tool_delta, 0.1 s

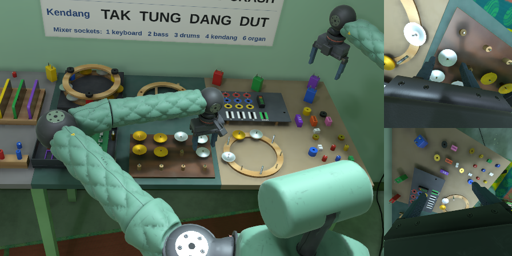R 583 885 1357, 0 100 0, 66 0 -75, 110. L 152 1112 1137, 0 100 0, -94 0 -34, 60. Base. Camera 1166, 7 67 74, 100 -10 0

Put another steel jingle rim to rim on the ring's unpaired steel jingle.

R500500500 L500499508500500500500 B500500500
